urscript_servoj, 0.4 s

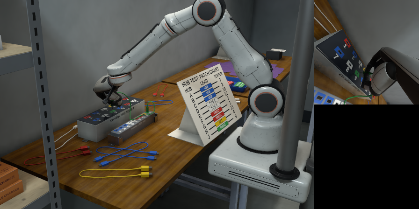R joints -15 31 101 -95 47 59, 742 1 996, 7 -59 -81, 99 -4 12, 0, tips 25 54 154, 26 80 156, 9 64 89, -15 61 79, -31 60 72. Torso joints 577. Base. Camera -219 1150 1560, 50 -79 -36, -84 -54 1
servoj([-0.2566, 0.5364, 1.7693, -1.6525, 0.8171, 1.0266])
rq_move(255)
set_thumb([0.025, 0.054, 0.154])
set_index([0.026, 0.080, 0.156])
set_middle([0.009, 0.064, 0.089])
set_ring([-0.015, 0.061, 0.079])
set_little([-0.031, 0.060, 0.072])
set_torso([0.577])
set_base([0.000, 0.000, 0.0000])

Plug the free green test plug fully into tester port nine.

servoj([-0.2985, 0.5871, 1.7256, -1.6673, 0.9311, 0.9084])
set_thumb([0.026, 0.063, 0.150])
set_index([0.027, 0.071, 0.152])
set_little([-0.030, 0.059, 0.072])
